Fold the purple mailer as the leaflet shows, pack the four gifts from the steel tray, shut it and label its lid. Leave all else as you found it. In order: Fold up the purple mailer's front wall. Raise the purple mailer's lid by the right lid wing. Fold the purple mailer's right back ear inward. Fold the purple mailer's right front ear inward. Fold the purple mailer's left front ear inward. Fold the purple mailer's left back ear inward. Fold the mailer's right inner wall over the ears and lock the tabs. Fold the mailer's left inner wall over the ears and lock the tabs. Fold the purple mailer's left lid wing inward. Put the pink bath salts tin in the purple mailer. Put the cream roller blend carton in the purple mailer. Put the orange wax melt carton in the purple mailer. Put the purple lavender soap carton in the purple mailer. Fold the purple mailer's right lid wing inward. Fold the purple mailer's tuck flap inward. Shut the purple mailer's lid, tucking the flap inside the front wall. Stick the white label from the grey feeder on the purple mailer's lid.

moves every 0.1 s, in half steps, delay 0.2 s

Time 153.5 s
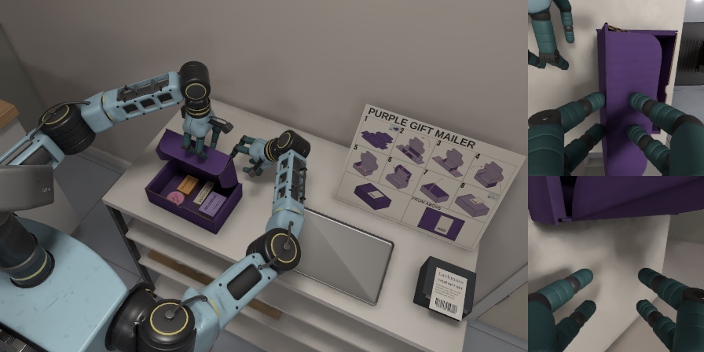C552 R493731446441570540438429533043t519470631i519530631m481530631r481471631e511693348 L467702430500600500454500411022t519520631i519482631m481482631r481519631e396667410

R450562468490488503500 L498504499
R443574459489484505500 L494510491t501500500
R452564461489486505500 L487520483
R470540473493490504500 L482528470503498497500e470518520
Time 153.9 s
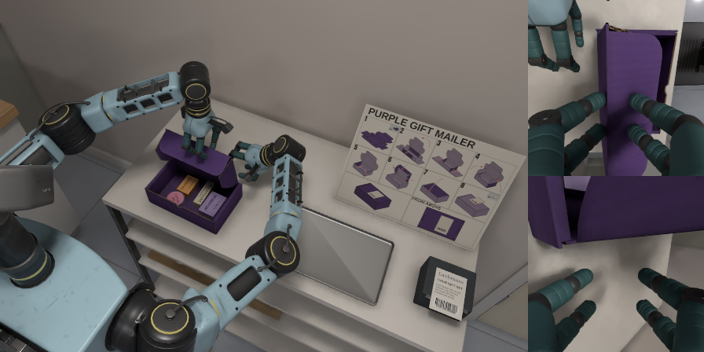C552 R488737443439571535437429533043t519470631i519530631m481530631r481471631e511695347 L467702429500600500454500411022t518520631i519482631m481482631r481520631e396667410

L478532463507498496500
L476536457511500493500
L475540455514500492500i500500499
L476544457524500487500m500500499
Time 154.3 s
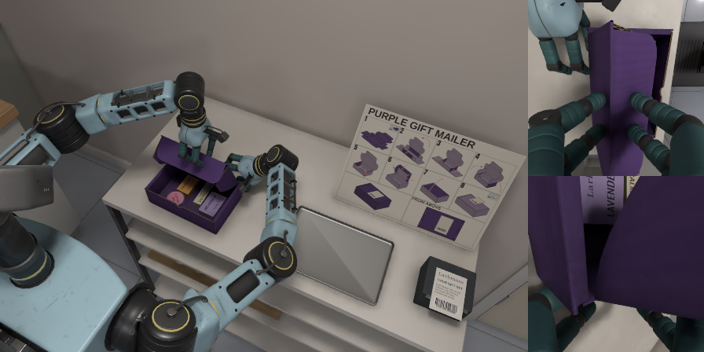C552 R484744438436571529437429532043t518470631i519530631m481530631r481471631e510700346 L464706424501600503455503411022t519520631i519482631m481482631r481520631e391669413

L476546457533500483500
L476548459540500479500
L479552462544500478500
L480554466546500477500
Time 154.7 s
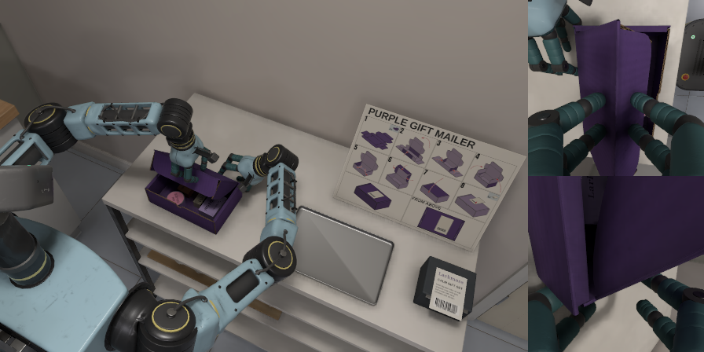C552 R484744438435571529437429532043t518470631i519530631m481530631r481471631e510700346 L461712417508598517455519413023t519521631i519482630m481482630r481521632e383674417

Rt501499500i500501500 L484550471544500478500
L490536480531500483500
L495520491516500490500
hold
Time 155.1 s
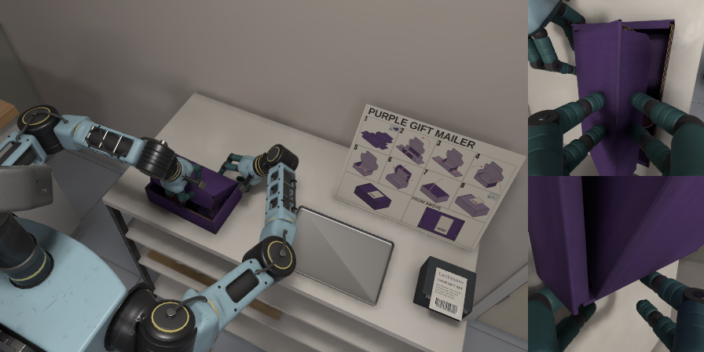C552 R484744438435571529437429532044t519470631i519530631m481530631r481471631e509700347 L458720412520589541459545421023t519522631i519482630m481482630r481521632e377677419

hold
hold
L498516494514500492500e498502501
L494528485524502487500i500500501m500500501r500499500e498504501
